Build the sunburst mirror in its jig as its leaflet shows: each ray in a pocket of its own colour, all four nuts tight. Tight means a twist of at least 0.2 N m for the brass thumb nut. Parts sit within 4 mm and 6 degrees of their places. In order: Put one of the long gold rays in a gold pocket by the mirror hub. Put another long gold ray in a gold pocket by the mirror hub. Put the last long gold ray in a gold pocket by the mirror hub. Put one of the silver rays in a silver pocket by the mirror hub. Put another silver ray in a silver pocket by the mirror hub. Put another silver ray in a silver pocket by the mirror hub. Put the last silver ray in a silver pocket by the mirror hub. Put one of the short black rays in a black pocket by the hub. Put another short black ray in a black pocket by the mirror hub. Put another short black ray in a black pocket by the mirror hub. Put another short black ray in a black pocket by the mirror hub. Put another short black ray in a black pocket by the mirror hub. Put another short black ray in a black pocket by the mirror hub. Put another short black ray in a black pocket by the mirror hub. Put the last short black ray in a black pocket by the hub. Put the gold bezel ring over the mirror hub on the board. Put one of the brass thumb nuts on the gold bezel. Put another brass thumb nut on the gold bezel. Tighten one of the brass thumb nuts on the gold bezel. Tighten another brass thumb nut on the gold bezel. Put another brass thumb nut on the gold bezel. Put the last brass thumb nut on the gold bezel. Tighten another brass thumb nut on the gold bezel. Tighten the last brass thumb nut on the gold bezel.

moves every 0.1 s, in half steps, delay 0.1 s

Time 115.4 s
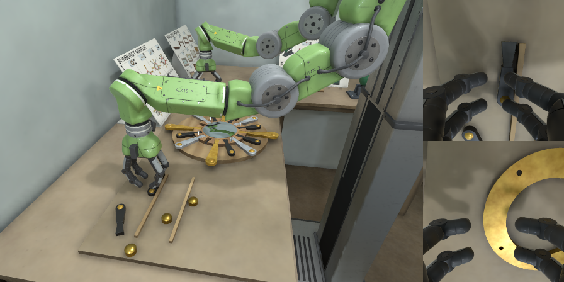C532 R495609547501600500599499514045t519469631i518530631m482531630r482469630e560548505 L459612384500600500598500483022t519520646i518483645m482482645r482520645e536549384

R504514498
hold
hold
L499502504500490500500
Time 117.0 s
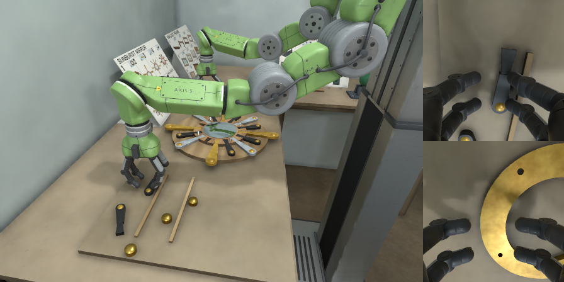C532 R496612547500600500599500514045t519469631i518530631m482531630r482469630e561549505 L458614386500600500600500492029t519523646i518477647m482477646r482523646e535549385

L487500500
L492500501
L494498501t499500500
L497496500r500499501
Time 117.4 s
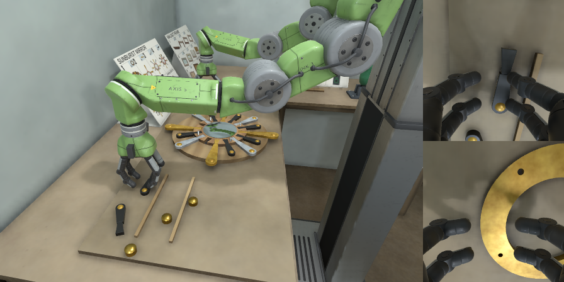C532 R496612547500600500599500514045t519469631i518530631m482531630r482469630e561549505 L455614387500600500600500493029t519523646i518477647m482477646r482523646e532547385

L501492498502502501500
L507488495500506500500
L512486492500512500500
L513488490500512500500t501500500r500500499
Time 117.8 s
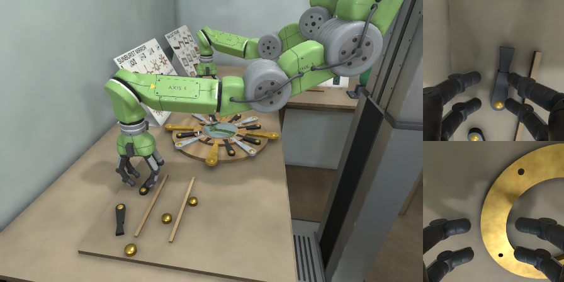C532 R496612547500600500599500514045t519469631i518530631m482531630r482469630e561549505 L455613386500600500599500489029t518523646i518477647m482477646r482522647e532547385

L510494490500510500500
L508498494500506500500
hold
hold
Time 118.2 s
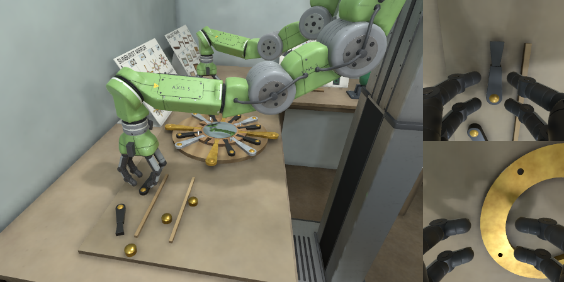C532 R496612547500600500599500514045t519469631i518530631m482531630r482469630e561549505 L457612385500600500599500483029t519523646i518477647m482477646r482522646e534548384

hold
hold
L503504500500502500500
L504512501
L506518499500502500500
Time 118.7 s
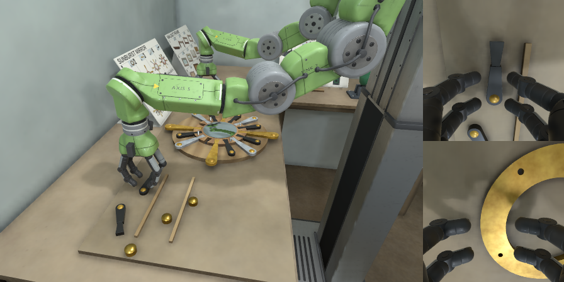C532 R496612547500600500599500514045t519469631i518530631m482531630r482469630e561549505 L457612385500600500598500482029t519523646i518477647m482477646r482522646e534548384

L504518498
L501514498
L501508498
hold
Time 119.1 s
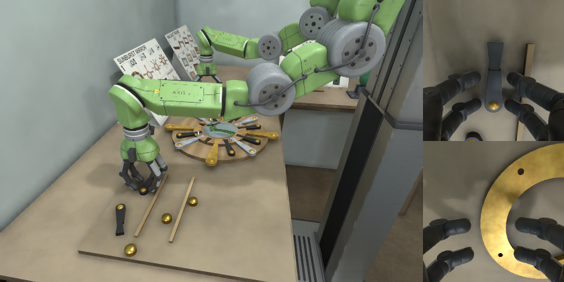C532 R496612547500600500599500514045t519469631i518530631m482531630r482469630e561549505 L457616385500600500598500482029t519523646i518477647m482477646r482522646e534549384

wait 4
L502500501
hold
hold
hold
R503486500 Lt500496500i500505500m500505500r500496500
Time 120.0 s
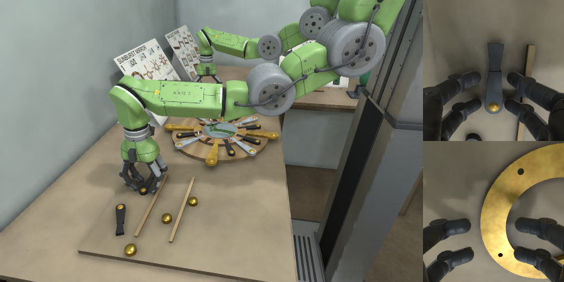C532 R496612547500600500599500514045t519469631i518530631m482531630r482469630e561549505 L457616385500600500598500482029t519523646i518477646m482477646r482522646e534549384

R501478498
R501494498 Lt500496500i500505500m500505500r500496500
R503522497 L503500500500498500500t500496500i500505500m500505500r500496500
R503528497 Lt500498499i500503499m500504499r500497499
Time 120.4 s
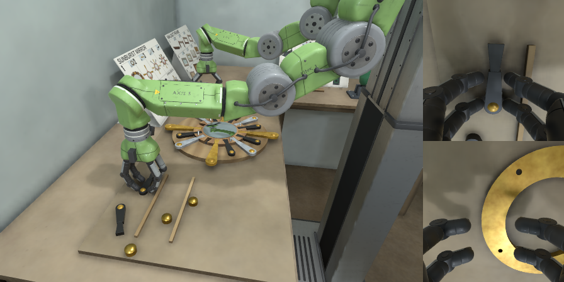C532 R496610547500600500599500514045t519469631i518530631m482531630r482469630e561549505 L457616385500600500598500482021t519519646i518482646m482481647r482519646e534549384

R501520498 L503500500501500498500t500494498i500510496m500512496r500489496
R501508498500500500500 Lt500488495i500518492m500520491r500480491
R501502498 L501498498t500485493i500521489m500525488r500475488
L501484498i500519491
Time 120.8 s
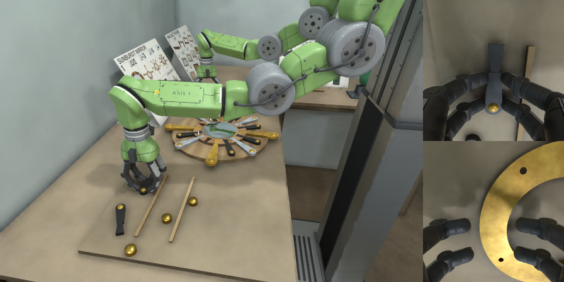C532 R496615547500600500599500514045t519469631i518530631m482531630r482469630e561550505 L457616385501600500598499482012t519515645i518487645m482483646r482518646e534549384

L503466500500502500500
L511452509499504502500
L519448524500506500500r500476489
L534458541500510500500
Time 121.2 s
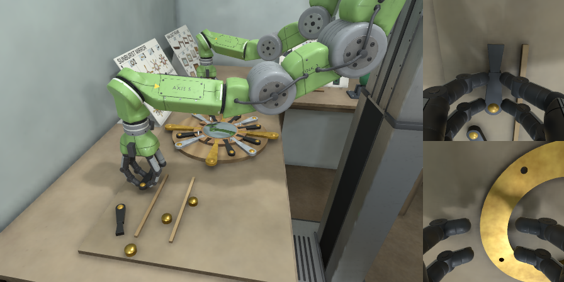C532 R496615547500600500599500514045t519469631i518530631m482531630r482469630e561550505 L458611386500600500598500481011t519514645i518487644m482484646r482517645e535548385

L546468558500514500500
L559484574501518498500
L565494581501520498500
L570500585501522498500
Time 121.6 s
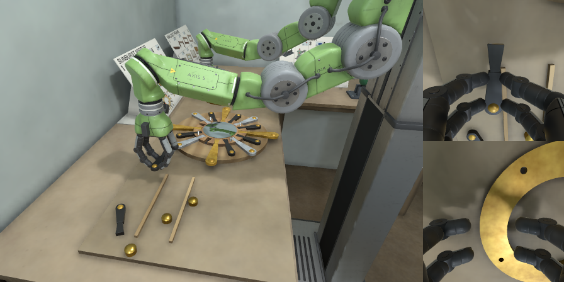C532 R496615547500600500599500514045t519469631i518530631m482531630r482469630e561550505 L467604397500600500596500472011t519514645i518487644m482484646r482517645e543549388

L571500586501522498500e548514521
L572500589501520498500e545512518
L570500585501520498500e539510516
L560500575501518498500
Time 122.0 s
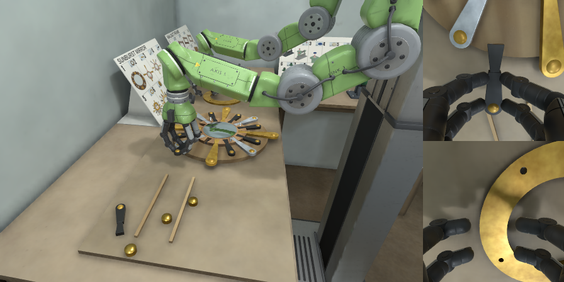C532 R496615547500600500599500514045t519469631i518530631m482531630r482469630e561550505 L481604415500600500591500458011t519514645i518487644m482484646r482517645e555552392

L549502560501516498500
L536514542501512498500
L523526526
L512526510
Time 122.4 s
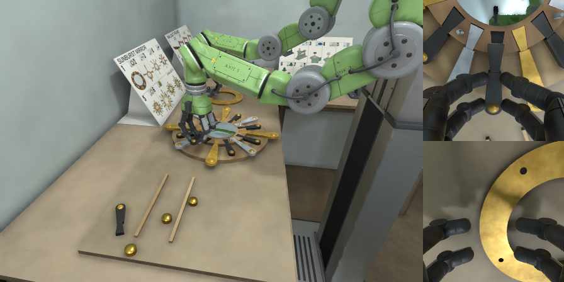C532 R496615547500600500599500514045t519469631i518530631m482531630r482469630e561550505 L491605428500600500585500448011t519514645i518487644m482484646r482517645e560553394

L503518503
L501510498
hold
hold
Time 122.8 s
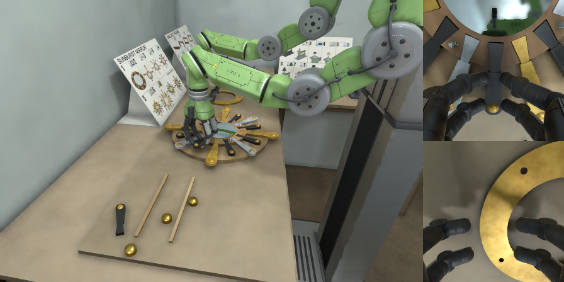C532 R496615547500600500599500514045t519469631i518530631m482531630r482469630e561550505 L493609430501600500585500447011t519514645i518487644m482484646r482517645e561554394

hold
L501500498
L501502498
L503506497
L503508497
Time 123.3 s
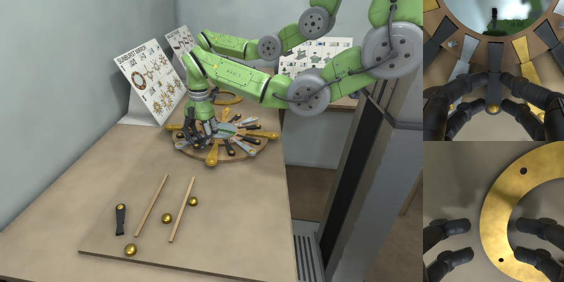C532 R496615547500600500599500514045t519469631i518530631m482531630r482469630e561550505 L493610430500600500585500447011t519514645i518487644m482484646r482517645e561554394

L501510498
L501512498
L501510498
L501506498
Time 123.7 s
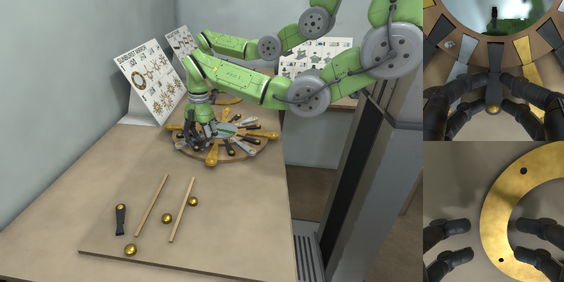C532 R496615547500600500599500514045t519469631i518530631m482531630r482469630e561550505 L493612429501600500585500447011t519514645i518487644m482484646r482517645e561555394

L501504498
hold
hold
hold
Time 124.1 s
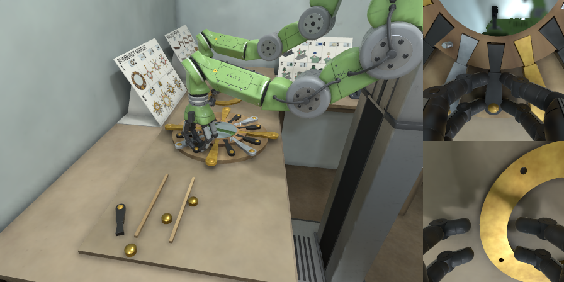C532 R496615547500600500599500514045t519469631i518530631m482531630r482469630e561550505 L493613429500600500585500447011t519514645i518487644m482484645r482517645e561555394

hold
hold
L503500497
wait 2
Lt500493497i500510496m500512495r500487495
Lt500501500i500501500m500501500r500499500
L501500498500498500500i500499500m500499500r500501500
Lt500501500i500499500m500499500r500501500
Lt500501500i500498500m500498500r500502500
L501498498t500502500i500498500m500498500r500502500
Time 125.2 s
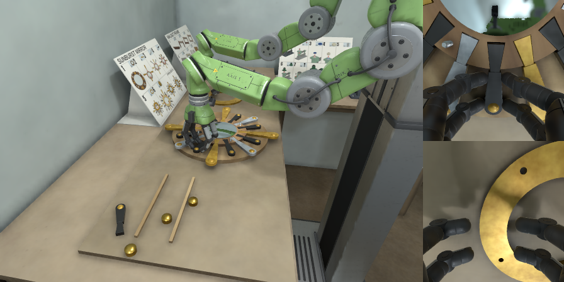C532 R496615547500600500599500514045t519469631i518530631m482531630r482469630e561550505 L493613429500600500585500448015t519516645i518485645m482482646r482519646e561555394

L503484497500502500500t500502500m500497500r500502500
L499468494i500498500m500498500
L491456485502496501500t500503501i500496501
L481454469500490500500t500503501i500495501m500498501r500501501
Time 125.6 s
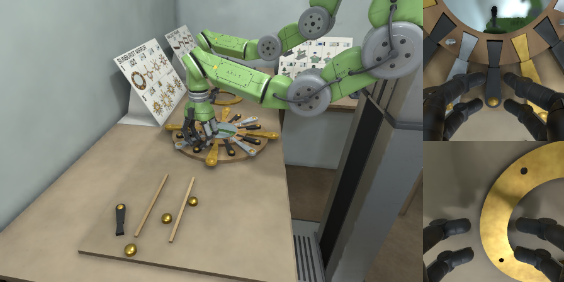C532 R496615547500600500599500514045t519469631i518530631m482531630r482469630e561550505 L492609429500600500585500447019t519519645i518483645m482479646r482521646e561554394

L467470445500482500500t500503501
L454488424500474500500i500497501r500501501
L440498402500468500500
L432498390500464500500t500501500
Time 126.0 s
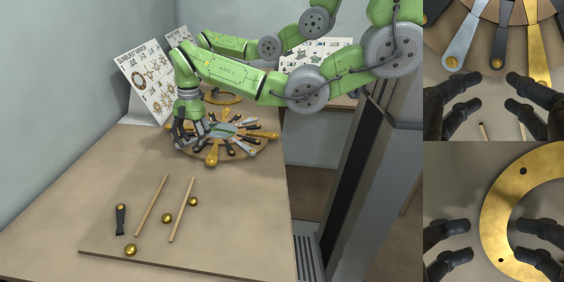C532 R496615547500600500599500514045t519469631i518530631m482531630r482469630e561550505 L484604416500600501592500461027t519522646i518478646m482478647r482522647e558552392

Re497498500 L428500385500462500500e446496477
L428500385499462502500
L428498385499462502500
L428498385499462502500
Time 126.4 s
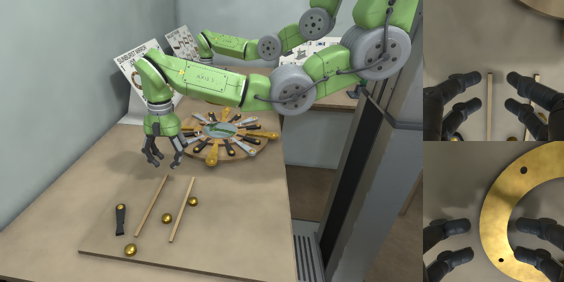C532 R496615547500600500599500514045t519469631i518530631m482531630r482469630e561550505 L469604393501600501599499487028t519522646i518478647m482478647r482522647e547550387

L427504384497460503500
L430512386497462503500
L439524401499468502500
L450532418499472502500
